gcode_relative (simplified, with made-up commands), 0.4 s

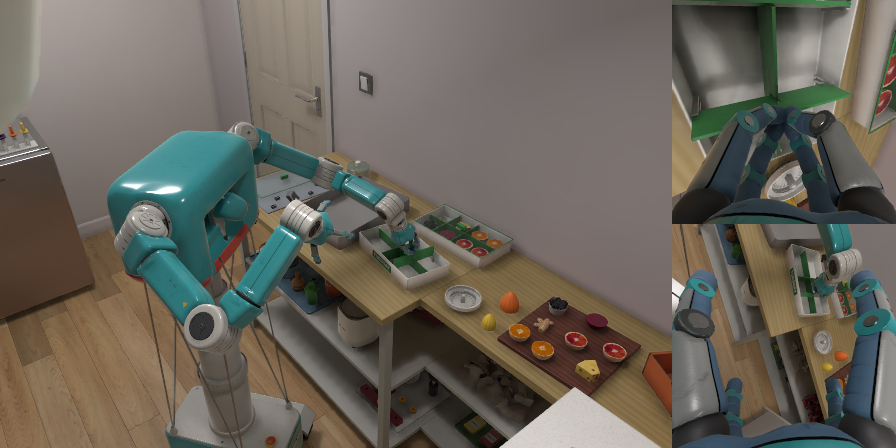R 426 -95 410, -5 77 -64, 100 3 -4, 126, tips 0 -73 123, 72 0 123, 0 72 123, -72 0 123. L 585 335 88, 31 30 -90, -3 95 31, 1, tips 0 7 124, 8 0 124, 0 -7 124, -7 0 125. Base. Camera 804 -1185 1172, -25 80 -54, 96 28 -3

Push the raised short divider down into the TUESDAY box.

T2 G91 G1 X-0.1 Y0.1 Z-17.9 A0.0 B0.0 C0.0 S0.0
T2 M100 (thumb) 0.0 -2.9 -0.6
T2 M100 (index) -2.8 0.0 -0.6
T2 M100 (middle) 0.0 2.8 -0.6
T2 M100 (ring) 2.8 0.0 -0.6
